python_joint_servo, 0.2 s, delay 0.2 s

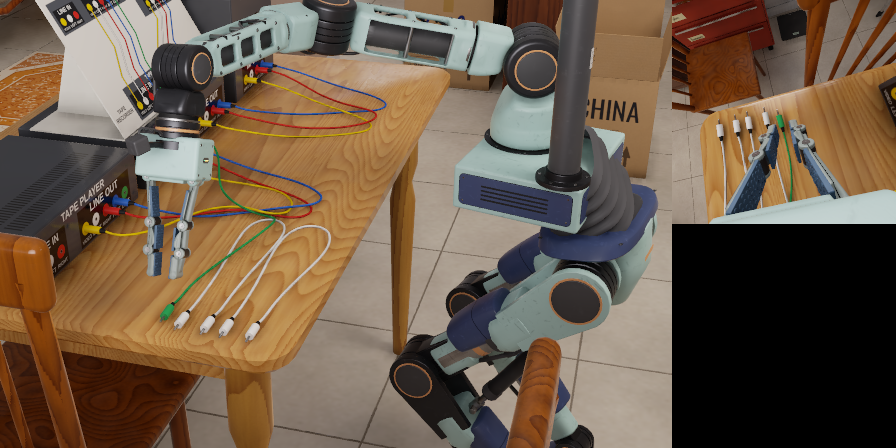R joints -25 78 87 64 -72 69 -14, 343 643 832, -10 40 -91, 98 22 -1, 21. Torso joints 213. Base. Camera -494 1634 1571, 43 -77 -47, -88 -48 -1
arm.servo_j([-0.439, 1.359, 1.525, 1.122, -1.252, 1.208, -0.242])
arm.gripper.move(0.021)
torso.move(0.213)
base.move(0.000, 0.000, 0.000)

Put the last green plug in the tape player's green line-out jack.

arm.servo_j([-0.491, 1.380, 1.504, 1.072, -1.258, 1.185, -0.275])
